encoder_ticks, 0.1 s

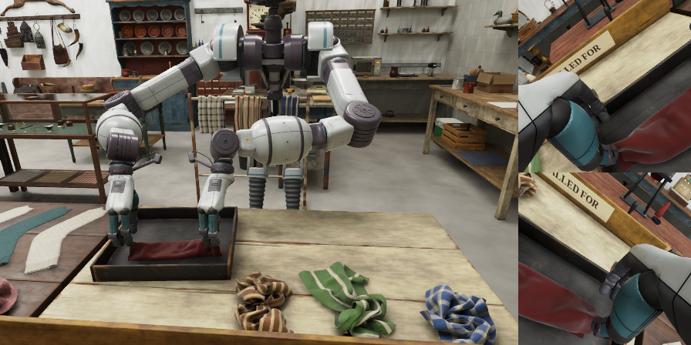R joints 60 54 -55 91 51 -56 28, 765 -358 887, -4 0 -100, 99 12 -4, 40, tips 21 28 153, 30 88 155, 6 88 154. L joints 78 15 -82 87 30 -78 74, 750 -117 892, -3 0 -100, -100 -1 3, 41, tips 21 -27 153, 29 -89 154, 6 -88 155. Torso joints 533. Base. Camera 1575 115 1402, -93 -11 -36, -11 99 -2
2735,2667,1420,3087,2624,1415,2364,40,21,28,153,30,88,155,6,88,154,2937,2224,1115,3035,2395,1161,2894,41,21,-27,153,29,-89,154,6,-88,155,533,0,0,2048

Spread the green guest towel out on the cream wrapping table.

2740,2681,1429,3111,2634,1405,2364,40,21,27,153,30,88,155,6,89,155,2950,2239,1120,3064,2405,1158,2870,41,22,-27,153,29,-89,154,6,-88,155,533,0,0,2048
